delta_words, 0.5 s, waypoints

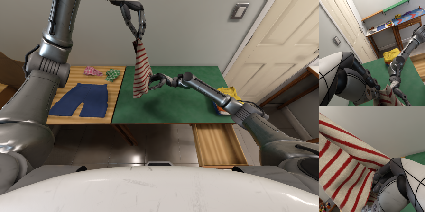R -61 483 480, -87 24 -44, -46 -5 89, 37, tips 14 24 135, 25 77 135, 6 78 135, -11 77 131. L -88 212 507, 14 98 -14, -94 9 -32, 0, tips 17 -43 135, 25 -55 136, 9 -53 136, -11 -51 131. Base. Head 0 56. Camera 1498, 0 83 55, 100 0 0

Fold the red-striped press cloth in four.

R right 1 up 8 near 2t500500500i499501500m500500500r500500500 L right 0 tipaway 0 open 1t506459478i494523489m496512493r500499500 B500501500
